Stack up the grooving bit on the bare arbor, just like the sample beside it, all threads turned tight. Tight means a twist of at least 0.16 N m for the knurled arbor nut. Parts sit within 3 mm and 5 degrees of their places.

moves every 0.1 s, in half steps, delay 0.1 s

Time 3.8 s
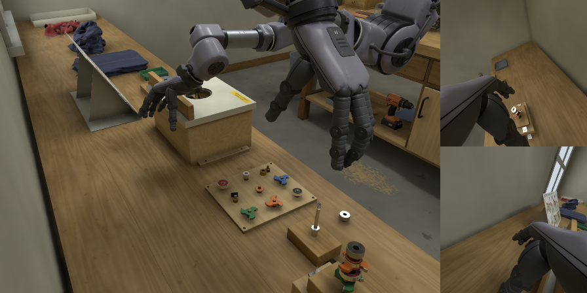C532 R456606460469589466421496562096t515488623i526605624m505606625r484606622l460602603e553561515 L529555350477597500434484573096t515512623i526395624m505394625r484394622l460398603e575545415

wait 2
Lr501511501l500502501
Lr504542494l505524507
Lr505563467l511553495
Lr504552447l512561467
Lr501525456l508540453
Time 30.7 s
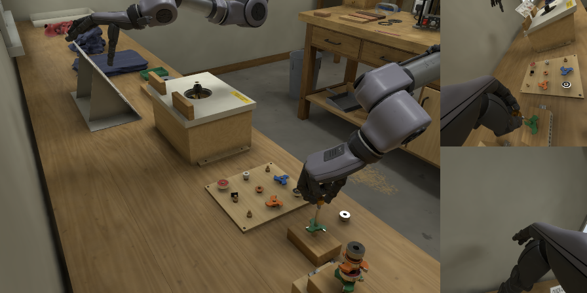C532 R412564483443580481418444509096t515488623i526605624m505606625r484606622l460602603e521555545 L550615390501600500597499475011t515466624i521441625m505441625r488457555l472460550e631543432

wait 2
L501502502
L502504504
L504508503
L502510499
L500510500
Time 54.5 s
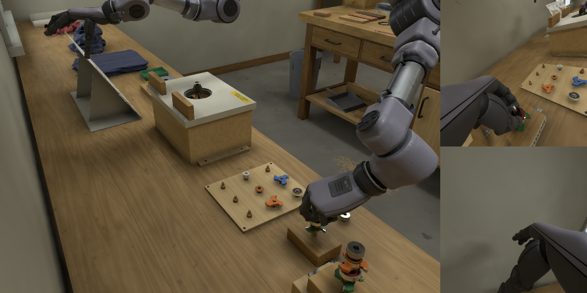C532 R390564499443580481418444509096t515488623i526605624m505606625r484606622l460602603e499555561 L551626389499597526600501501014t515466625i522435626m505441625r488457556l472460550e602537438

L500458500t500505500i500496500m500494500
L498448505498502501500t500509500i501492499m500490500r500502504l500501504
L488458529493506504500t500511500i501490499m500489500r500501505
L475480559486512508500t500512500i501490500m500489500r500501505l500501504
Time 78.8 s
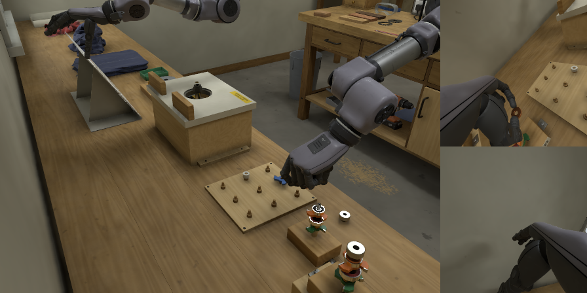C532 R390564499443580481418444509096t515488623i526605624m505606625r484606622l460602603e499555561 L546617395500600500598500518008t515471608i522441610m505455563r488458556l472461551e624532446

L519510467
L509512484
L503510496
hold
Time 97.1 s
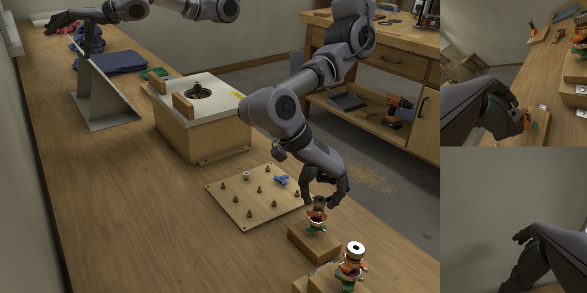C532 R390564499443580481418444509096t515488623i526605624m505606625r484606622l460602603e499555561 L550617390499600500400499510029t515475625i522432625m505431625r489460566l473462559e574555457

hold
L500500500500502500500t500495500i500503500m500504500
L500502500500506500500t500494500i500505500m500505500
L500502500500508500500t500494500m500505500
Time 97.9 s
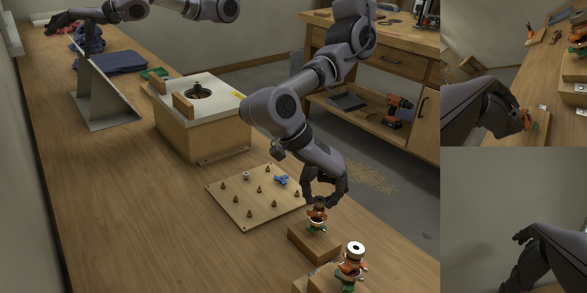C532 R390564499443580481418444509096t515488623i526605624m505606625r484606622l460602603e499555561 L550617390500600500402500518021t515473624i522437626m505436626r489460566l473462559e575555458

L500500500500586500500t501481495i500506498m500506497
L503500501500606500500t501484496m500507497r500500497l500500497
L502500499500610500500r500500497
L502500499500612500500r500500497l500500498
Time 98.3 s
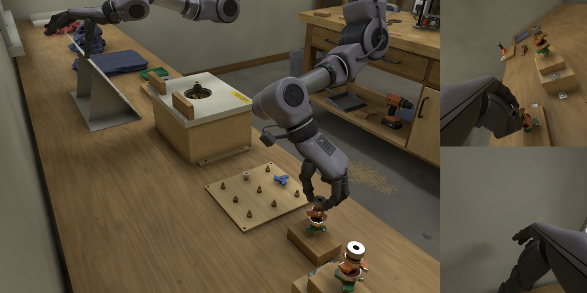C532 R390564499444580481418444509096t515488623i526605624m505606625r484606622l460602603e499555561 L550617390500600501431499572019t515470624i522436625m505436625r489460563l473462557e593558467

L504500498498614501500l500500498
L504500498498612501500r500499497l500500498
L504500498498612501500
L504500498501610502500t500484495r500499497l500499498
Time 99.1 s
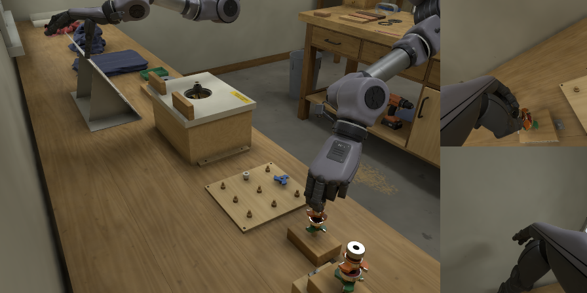C532 R390564499444580481418444509096t515488623i526605624m505606625r484606622l460602603e499555561 L550617391501600501574499567018t516470624i522436625m505437625r488459557l473461553e626537454

L502500495500576500500
L502500495500572500500
L502500495500572500500
L500498496500582500500
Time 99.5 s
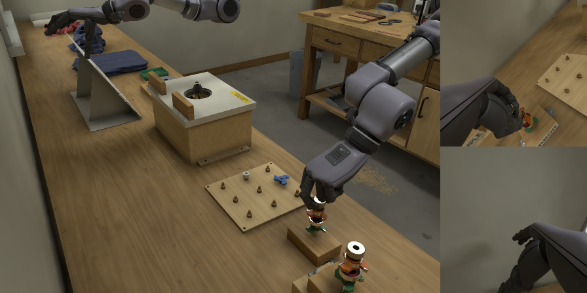C532 R390564499443580481418444509096t515488623i526605624m505606625r484606622l460602603e499555561 L550618391501600500598499518018t516469624i522436625m505437625r488458556l472461551e623530443

L500498496503590501500t499486496i499508498r500499499l500499500
L498498496503596501500
L498498496503606501500
L498498496502610499500
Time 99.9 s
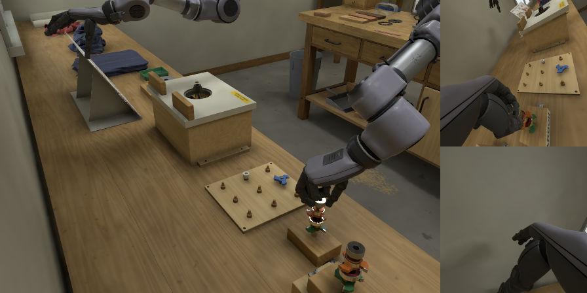C532 R391564499443580481418444509096t515488623i526605624m505606625r484606622l460602603e499555561 L550618390500600499587499452018t515469624i522436625m505436625r488457556l472460551e605535437

L498498496502608499500
L497498499502580499500
L496496500502538499500
hold
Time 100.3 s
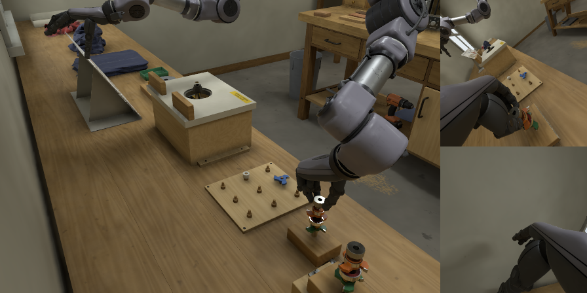C532 R390564499443580481418444509096t515488623i526605624m505606625r484606622l460602603e499555561 L550617390500600500539500408018t515469624i522436625m505436625r488457555l472460551e584538434

hold
Lt500487496i500507498
L497498499500496500500t500494499i500503499m500503499
L497500499500494500500t500501500i500499500m500499500
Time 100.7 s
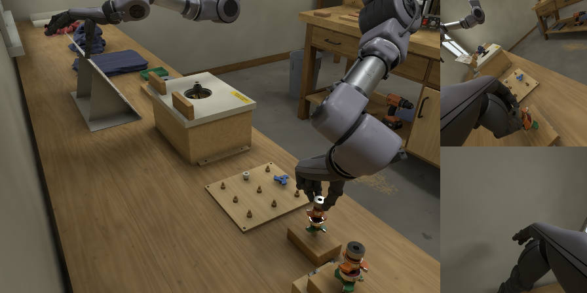C532 R391564499443580481418444509096t515488623i526605624m505606625r484606622l460602603e499555561 L550617390500600500538500408019t515469624i522436625m505436625r488457555l472460551e584538434

L497500499500492500500
L497500499500484500500i500499500m500499500
L499500498500450500500t500500499i500499500m500499500
L499500498500410500500t500501500i500499500m500498500
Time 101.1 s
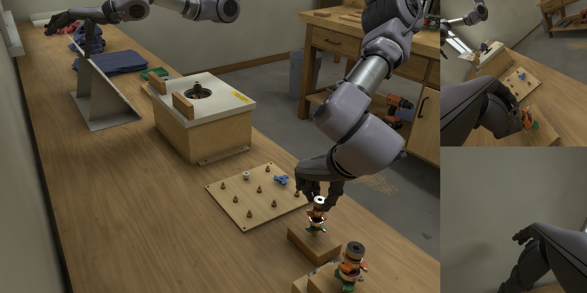C532 R390564499443580481418444509096t515488623i526605624m505606625r484606622l460602603e499555561 L550617390500600500548500413022t515472625i522434626m505435625r488457555l472460551e590538435

L503500501500390500500t500503500i500497500m500497500
L503500501501390502500i500497500
L500500500499400503500
L500500500498408501500r500501503l500501502
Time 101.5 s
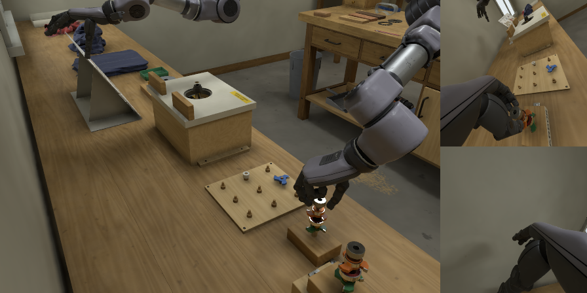C532 R390564499444580481417444509096t515488623i526605624m505606625r484606622l460602603e499555561 L550618390502600500596498472028t515474624i522431626m505432626r488457555l472460551e616531439

L499500503499416503500i500501500r500503506l500501504
L499500503499422503500r500502507l500501504
L499500503499426503500r500502506l500501505
L498500501498426501500r500501505l500501504
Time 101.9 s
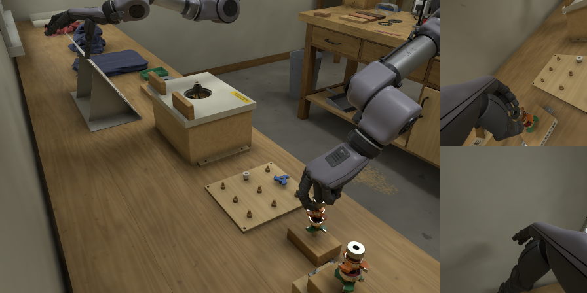C532 R390564499444580481418444509096t515488623i526605624m505606625r484606622l460602603e499555561 L550617390501600501595499532028t515474624i522431626m505432626r489459562l473461555e625532447

L498500501498422501500l500501504
L500500500498422501500r500500502
L500502500497414499500
L499502498497400499500
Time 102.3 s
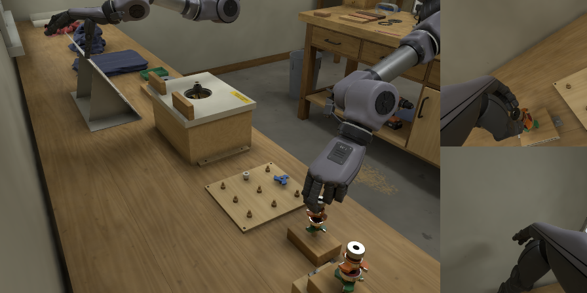C532 R390564499443580481418444509096t515488623i526605624m505606625r484606622l460602603e499555561 L550617390500600502562499578028t515474624i522431626m505432626r489460566l473462559e623542459

L497500499497388499500
L499500498497388499500
L500500500499386498500
L500500500499388498500
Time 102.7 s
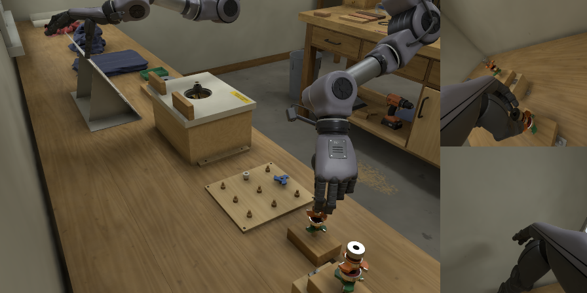C532 R390564499443580481418444509096t515488623i526605624m505606625r484606622l460602603e499555561 L550618390499600501487499599028t515474624i522431626m505432626r489460566l473462559e606554468

L500500500501388497500
L500500500501388497500
L500498500501386497500
L500498500501386497500
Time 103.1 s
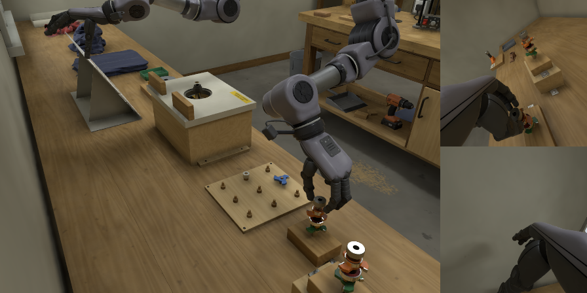C532 R390564499443580481418444509096t515488623i526605624m505606625r484606622l460602603e499555561 L550618390498600500418498557028t515474624i522431626m505432626r489460566l473462559e583557463

L500498500503412496500
L500498500502456495500
L501498502501488497500
hold
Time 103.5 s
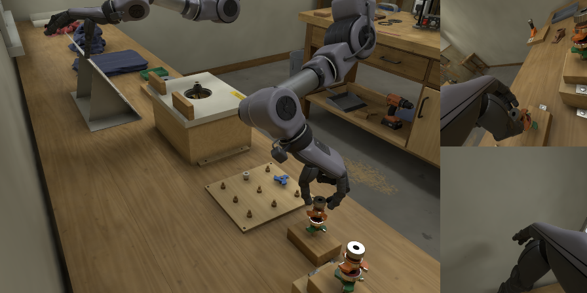C532 R390564499443580481418444509096t515488623i526605624m505606625r484606622l460602603e499555561 L550617390500600500400500510028t515474624i522431626m505432626r489460566l473462559e573554457

hold
L500500500500504500500t500496500i500505500m500504500
L500502500500506500500t500495500i499506500m500506500
L500502500500508500500t500495500i499507500
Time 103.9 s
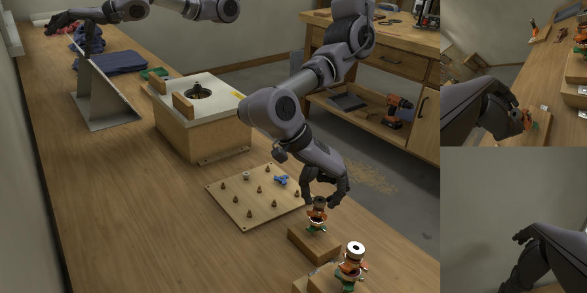C532 R390564499443580481418444509096t515488623i526605624m505606625r484606622l460602603e499555561 L550617390500600500401500511025t515473624i522434626m505433626r489460566l473462559e574555457

L500500500500508500500t500501500i499507500m500506500
L500500500500508500500t501496499i500503499m500502499
L500500500500514500500t501490497i500505498m500504498r500500498l500500498
L498500501500548500500t501483495i500506497m500505497r500500497
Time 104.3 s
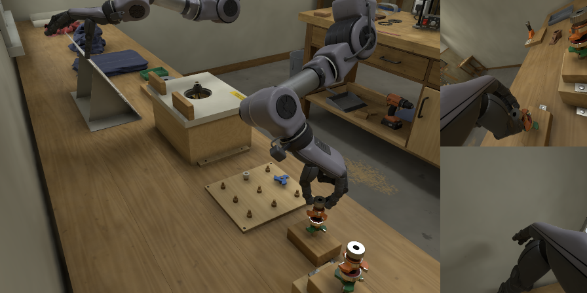C532 R390564499444580481418444509096t515488623i526605624m505606625r484606622l460602603e499555561 L550617390500600500402500518021t515473625i522437626m505437626r489460566l473462559e575555458

L500500500500586500500i499507497m500506497l500500497
L500500500500606500500i499508497m500507497r500500497
L502500499500610500500r500500497l500500498
L502500499498612501500l500500498
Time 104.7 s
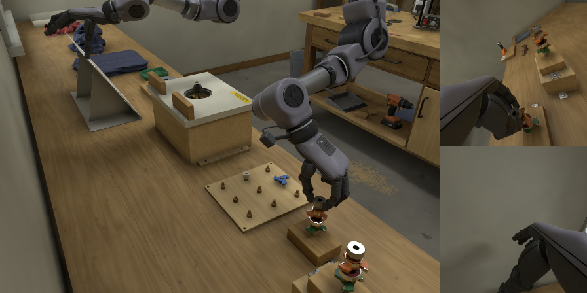C532 R390564499444580481418444509096t515488623i526605624m505606625r484606622l460602603e499555561 L550618390500600501432499573018t515470624i522437625m505437625r489460562l473462556e593558467

L502498499498610501500r500500497l500500498
L502498499500614500500
L502498499501612502500r500499497l500499498
L504498498501612502500
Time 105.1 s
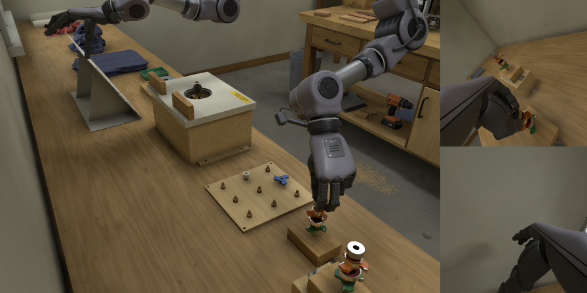C532 R390564499444580481418444509096t515488623i526605624m505606625r484606622l460602603e499555561 L550618390501600501508499600018t515471624i522437625m505437625r489460559l473462554e615550466

L504498498499610503500
L503498496499598503500r500499499l500499498
L503498496501584502500
L503498496503576501500
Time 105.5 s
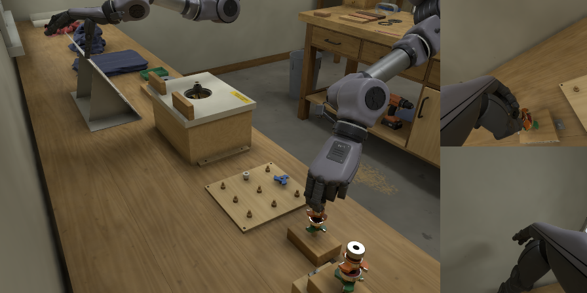C532 R390564499444580481418444509096t515488623i526605624m505606625r484606622l460602603e499555561 L550618390501600500575500567018t515471624i522437625m505437625r488459557l472461552e625537454

L503500496500574500500t500486496r500499499l500499499
L503500496500572500500
L503498496502572499500
L502498495502580499500
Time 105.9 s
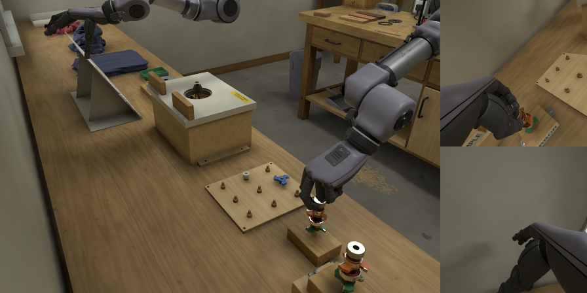C532 R390564499443580481418444509096t515488623i526605624m505606625r484606622l460602603e499555561 L550618390501600499598499518018t516470624i522437625m505437625r488457556l472460551e623530443

L500498496503590501500
L500498496503600501500
L500498496503606501500
L500498496502610499500
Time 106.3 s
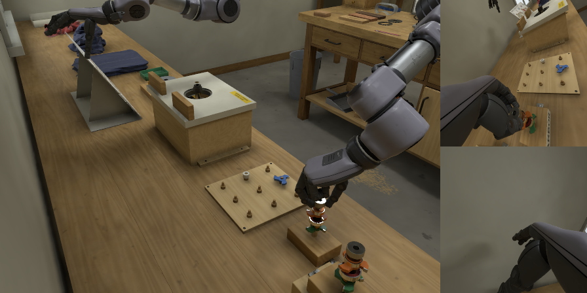C532 R390564499443580481418444509096t515488623i526605624m505606625r484606622l460602603e499555561 L550618390500600499588499452018t516470624i522436625m505437625r488457556l472460551e605535437

L498498496502610499500
L497496499502578499500
L497496499502538499500
Lt498487497i499510498
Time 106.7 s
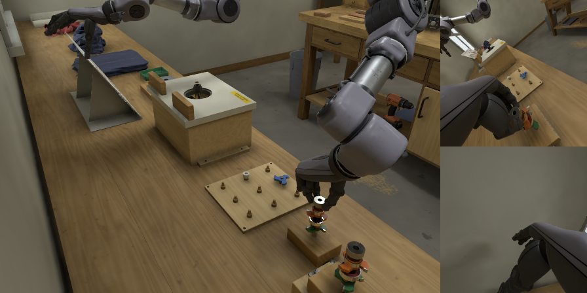C532 R390564499443580481418444509096t515488623i526605624m505606625r484606622l460602603e499555561 L550618390499600500540500408018t516470624i522436625m505437625r488457556l472460551e584538434

hold
Li499509498
L497498499499498498500t500494498i500504499m500503499
L497498499500496500500t501500500i500499500m500501500
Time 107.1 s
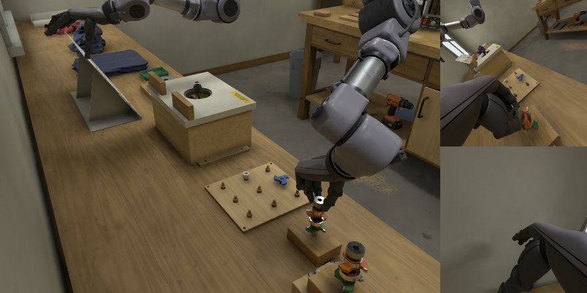C532 R391564499443580481418444509096t515488623i526605624m505606625r484606622l460602603e499555561 L550618390500600500538500408018t514470624i522437626m505437625r488457556l472460551e584538434

L496498497500492500500t501500500m500499500
L498500496500490500500t501500500i500499500
L499500498500466500500t500500499i500499499m500499499
L500500500500424500500t500502499i500499499m500498499
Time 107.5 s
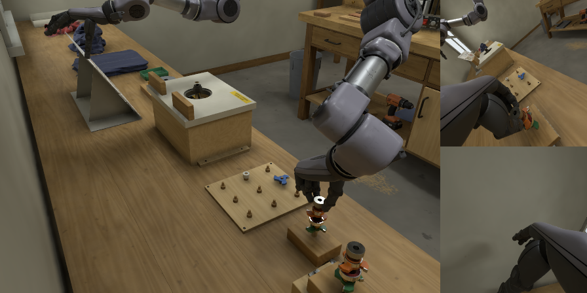C532 R390564499443580481418444509096t515488623i526605624m505606625r484606622l460602603e499555561 L550618390500600500545500411022t515472625i522434626m505436625r488457556l472460551e588538434

L503500501500398500500t500503499i500498499m500497500
L503500501501390502500t500503500i500498500
L500500500499394503500t500501501i500498500
L501500502499404503500
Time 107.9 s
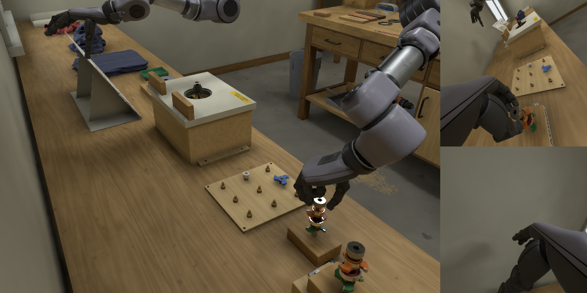C532 R390564499444580481418444509096t515488623i526605624m505606625r484606622l460602603e499555561 L550618390502600500594498465027t515474624i522432625m505433625r488457556l472460551e614532439

L501500502499414503500m500499500r500502504l500502504
L498500501499420503500r500503506l501503505
L498500501499426503500i500501500r500503507l501502506
L499500503498428501500t500501500r500501506l500501505
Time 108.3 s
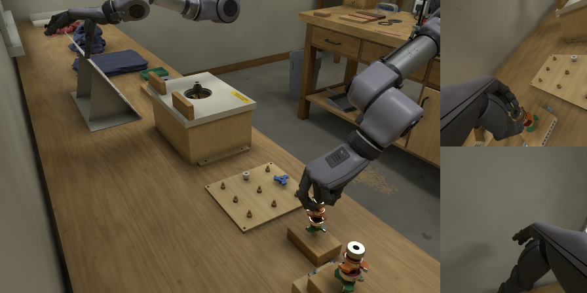C532 R390564499444580481418444509096t515488623i526605624m505606625r484606622l460602603e499555561 L550618390501600501596499527028t515474625i522431625m505432625r489460560l473462555e625532447

L499500503498426501500l500500504
L498500501498420501500r500499503
L500500500498416501500
L497500499497406499500
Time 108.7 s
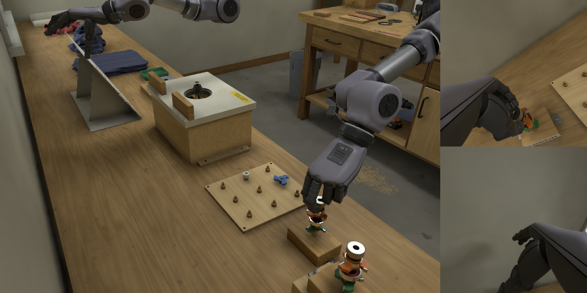C532 R390564499444580481418444509096t515488623i526605624m505606625r484606622l460602603e499555561 L550618390500600501567499574028t515475625i522432625m505432625r489460565l473462559e624541458

L499502498497392499500
L500502500497388499500
L500500500499388498500
L500500500499388498500
